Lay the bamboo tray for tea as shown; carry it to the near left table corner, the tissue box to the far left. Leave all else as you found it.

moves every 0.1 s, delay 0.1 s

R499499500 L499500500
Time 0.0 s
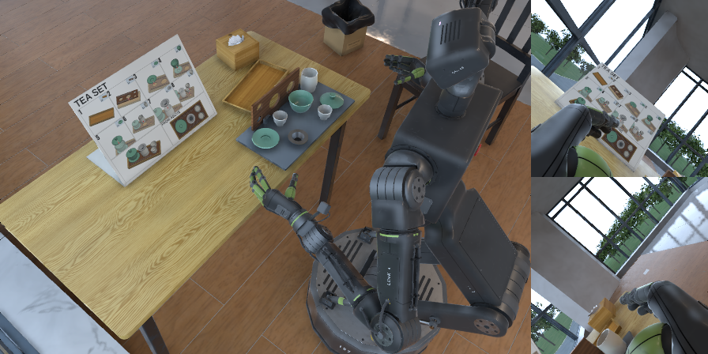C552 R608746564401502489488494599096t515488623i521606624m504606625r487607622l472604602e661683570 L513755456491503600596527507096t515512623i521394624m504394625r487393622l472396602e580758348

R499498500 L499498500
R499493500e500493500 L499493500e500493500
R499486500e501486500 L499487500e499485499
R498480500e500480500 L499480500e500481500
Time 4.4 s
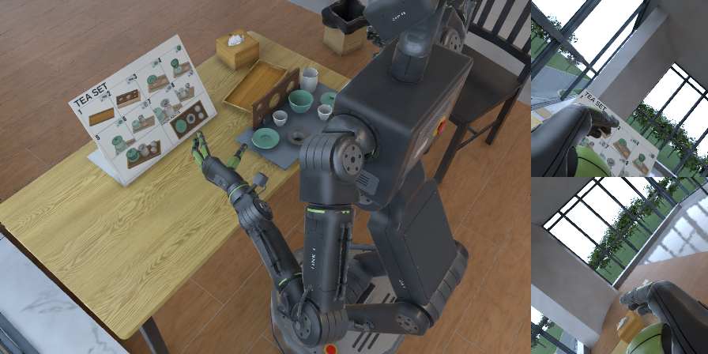C552 R584710550400502499499494600096t515488623i521606624m504606625r487607622l472604602e636647551 L477719452502503600596527497096t515512623i521394624m504394625r487393622l472396602e533722338

R493502500500499499500
R490504500499497499500
R487506500499496499500
R482508500499496499500
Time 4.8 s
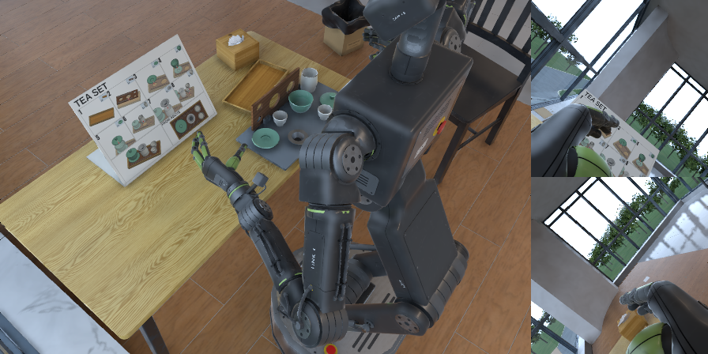C552 R581712550400503496496495600096t515488623i521606624m504606625r487607622l472604602e636647551 L477719452502503600596527497096t515512623i521394624m504394625r487393622l472396602e533722338

R478509500498495498500
R474509501498494497500
R471509501499493497500e499505502
R468508501499492497500
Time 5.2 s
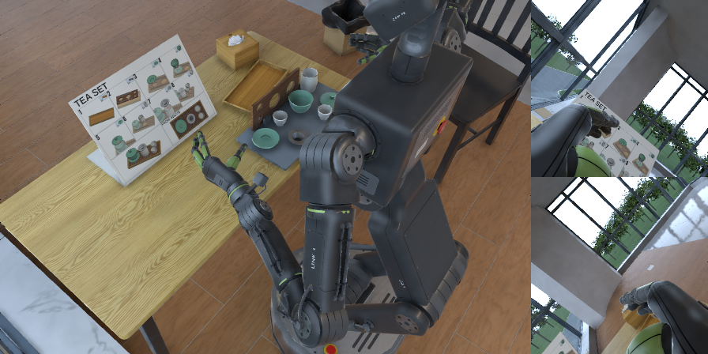C552 R570716550401505488488498599096t515488623i521606624m504606625r487607622l472604602e638650550 L477719452502503600596527497096t515512623i521394624m504394625r487393622l472396602e533722338

R465508501499491496500
R463505502500491495500
R461503502501491495500e501506501
R461500502501491495500
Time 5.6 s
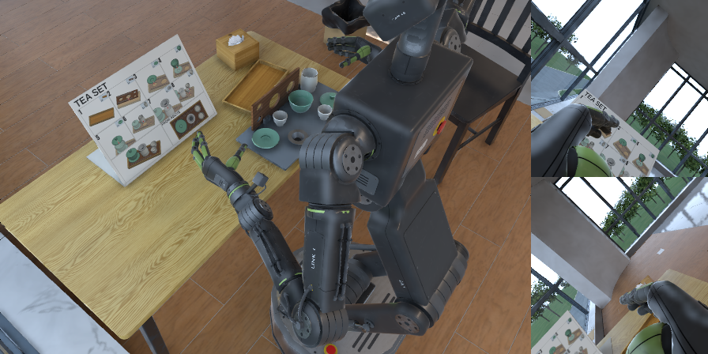C552 R555720550404510475474499597096t515488623i521606624m504606625r487607622l472604602e639653551 L477719452502503600596527497096t515512623i521394624m504394625r487393622l472396602e533722338

R461498503501491494500
R463495505501491493500
R465494507501492492500
R470496508500494491500e504511499
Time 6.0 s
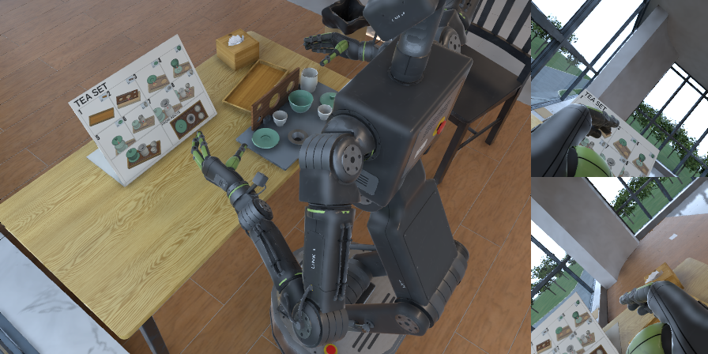C552 R539719551409519462461501592096t515488623i521606624m504606625r487607622l472604602e640657551 L477719452502503600596527497096t515512623i521394624m504394625r487393622l472396602e533722338

R477499508498495490500e508514497
R485502507496495489500e509515496
R491504506493496488500e509514496
R497505503490496488500e509514494
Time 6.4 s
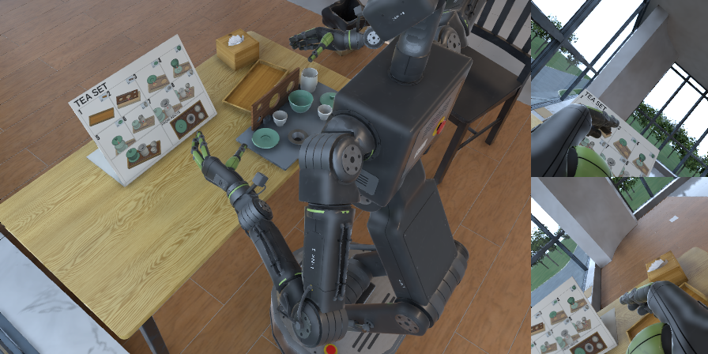C552 R530719553417530454455511589096t515488623i521606624m504606625r487607622l472604602e644664549 L477719452502503600596527497096t515512623i521394624m504394625r487393622l472396602e533722338

R502504499488495490500e510515493
R506501494487493492500e511516493
R510498491486492493500e511516491
R513494489485490495500e513515489
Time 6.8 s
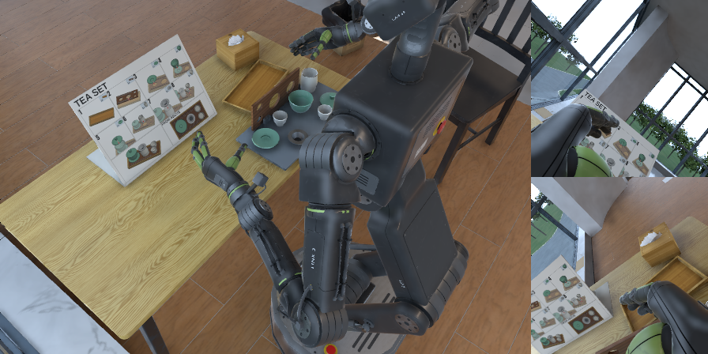C552 R532721552426532441450534580096t515488623i521606624m504606625r487607622l472604602e648671546 L477719452502503600596527497096t515512623i521394624m504394625r487393622l472396602e533722338

R515488488486489498500e512513489
R517482486487489501500e512512488
R519479486488488503500e513511487
R520476487489488505500e511509488
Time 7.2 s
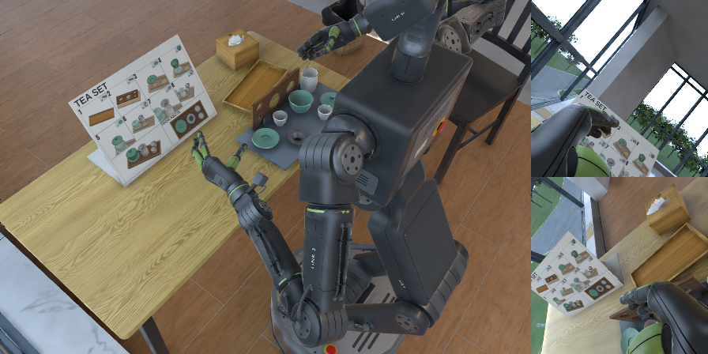C552 R540715546438519424440550562096t515488623i521606624m504606625r487607622l472604602e654676541 L477719452502503600596527497096t515512623i521394624m504394625r487393622l472396602e533722338

R521473488490488506500e511507488
R522473489491489507500e508509489
R521474491493490508500e508506490
R520476492495491508500e507504491
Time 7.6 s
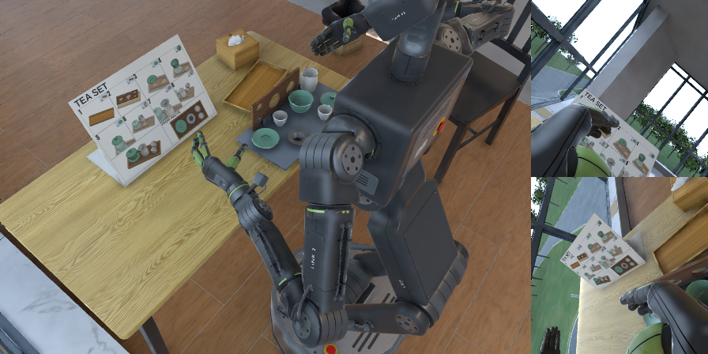C552 R550702541450502413426552544096t515488623i521606624m504606625r487607622l472604602e659681536 L477719452502503600596527497096t515512623i521394624m504394625r487393622l472396602e533722338

R519479493496492508500e506503492
R517481494496493507500e505503493
R515484495497494506500e504503494
R511487496498495505500
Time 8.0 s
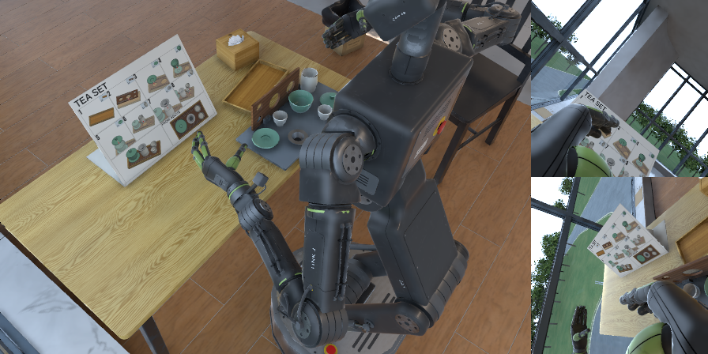C552 R559693538461492408417545532096t515488623i521606624m504606625r487607622l472604602e662682532 L477719452502503600596527497096t515512623i521394624m504394625r487393622l472396602e533722338

R507492498499497503500
R504495499
R501497499500499501500
R499499499
